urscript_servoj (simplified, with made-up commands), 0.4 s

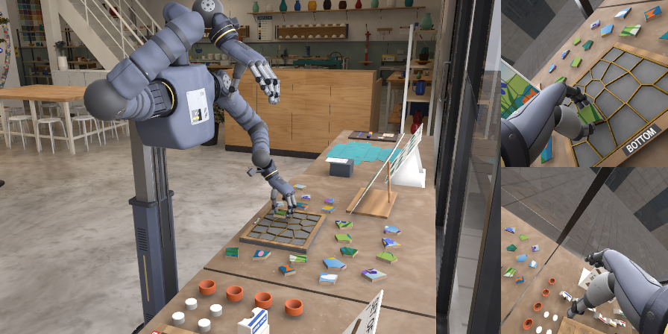R joints 108 69 -65 108 -94 99 -142, 479 -339 557, 0 0 -100, 100 0 0, 96, tips 15 -12 123, 21 106 124, 4 106 125, -13 107 122, -28 104 102. L joints 17 49 -65 123 1 -66 67, 379 154 50, 0 0 -100, -99 14 0, 36, tips 15 -20 124, 23 -71 125, 7 -71 125, -10 -42 57, -22 -41 52. Torso joints 832. Camera 895 -1270 696, -40 87 -29, 91 41 -1
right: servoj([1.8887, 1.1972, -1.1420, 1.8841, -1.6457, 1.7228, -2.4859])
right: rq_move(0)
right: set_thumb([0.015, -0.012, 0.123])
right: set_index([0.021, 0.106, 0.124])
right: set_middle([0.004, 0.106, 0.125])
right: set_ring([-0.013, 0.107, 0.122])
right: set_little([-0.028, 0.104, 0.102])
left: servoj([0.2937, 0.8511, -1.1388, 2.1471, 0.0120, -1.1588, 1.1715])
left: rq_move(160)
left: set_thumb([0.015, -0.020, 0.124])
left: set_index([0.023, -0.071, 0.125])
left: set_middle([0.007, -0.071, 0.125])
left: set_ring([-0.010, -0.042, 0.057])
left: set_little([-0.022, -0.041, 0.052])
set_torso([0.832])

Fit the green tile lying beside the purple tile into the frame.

left: servoj([0.2732, 0.8214, -1.1291, 2.1038, -0.0213, -1.1658, 1.2093])
left: rq_move(198)
left: set_thumb([0.016, -0.027, 0.123])
left: set_index([0.023, -0.067, 0.125])
left: set_middle([0.006, -0.068, 0.124])
left: set_little([-0.021, -0.041, 0.052])
